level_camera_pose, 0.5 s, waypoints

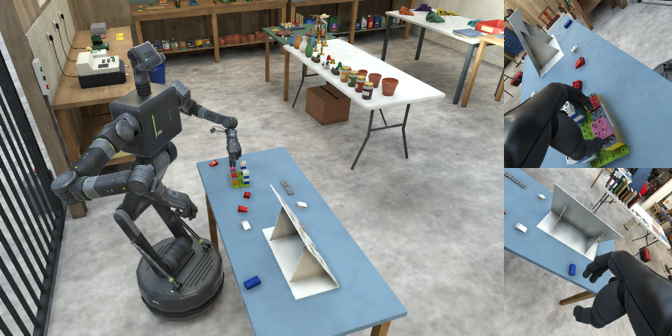R -277 893 1019, 0 100 0, 98 0 19, 48, tips 14 15 124, 24 78 125, 6 78 125, -10 40 66, -22 39 60. L -143 1155 1778, 0 100 0, -20 0 98, 46, tips 15 -16 124, 24 -77 126, 7 -77 125, -10 -40 61, -21 -39 55. Base. Camera 1260, -1 56 83, 100 3 0
R431723505500600500598500519048t500500500i500500500m500500500r500500500l500500500 L464789695500600500480500598046t500500500i500500500m500500500r500500500l500500500 B500500500

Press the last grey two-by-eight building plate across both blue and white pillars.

Ri500499500 L464785695500600500480500598047i500499500m499499500r500500505l500500504
